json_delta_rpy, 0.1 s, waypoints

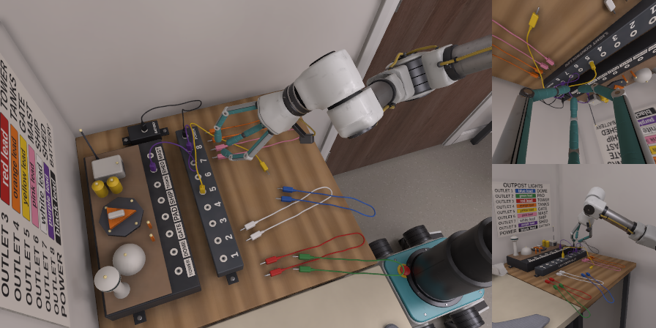R 629 -378 150, 56 -26 -79, 81 37 45, 19, tips 0 -16 200, 14 8 199, -14 8 199. Base. Camera 756 39 802, -20 -47 -86, -95 32 5

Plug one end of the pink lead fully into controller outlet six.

{"arm": {"position": {"x": -11.0, "y": -23.3, "z": -0.6}, "rotation": {"roll": 26.7, "pitch": -3.8, "yaw": -32.8}, "thumb": {"thumb_x": 0.0, "thumb_y": 0.8, "thumb_z": -0.3}, "index": {"index_x": 0.1, "index_y": 0.0, "index_z": -0.1}, "middle": {"middle_x": -0.2, "middle_y": 0.1, "middle_z": 0.1}}, "base": {"forward": 0.0, "left": 0.4, "turn_left": 0.0}}
